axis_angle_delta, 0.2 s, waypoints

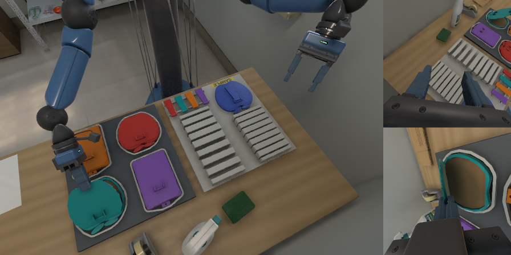R 663 -414 106, 78 11 -62, -62 -8 -78, 5. L 614 257 302, 45 -52 -73, -77 -64 -2, 60. Base. Camera 901 -142 741, -47 14 -87, 29 96 0

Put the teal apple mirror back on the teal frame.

right position: 0.0 0.0 0.0; rotation: 0.23 -0.75 0.62 0.9; gripper: 3.6
left position: 0.0 0.0 0.0
base: 0.0 0.0 0.0
